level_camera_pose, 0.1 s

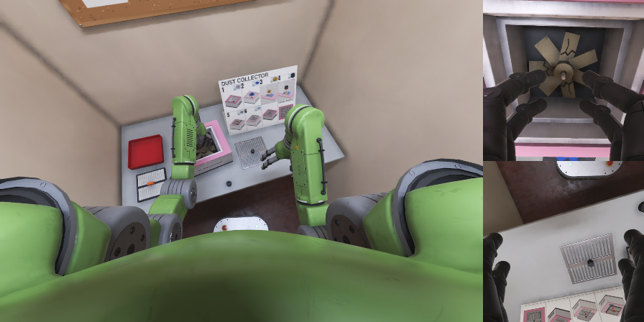R 160 587 262, 0 100 0, -100 0 -5, 126, tips 18 -74 147, 18 74 147, -18 74 147, -18 -74 147. L -205 703 417, 0 100 0, -91 0 -41, 38, tips 18 27 146, 18 -27 146, -18 -27 147, -18 27 147. Base. Camera 1619, 0 91 41, 100 0 0
R540647316500600500400500495126t500500500i500500500m500500500r500500500 L449676354500600500409500459038t500500500i500500500m500500500r500500500 B500500500

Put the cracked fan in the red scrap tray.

L449684354500600500409500459038
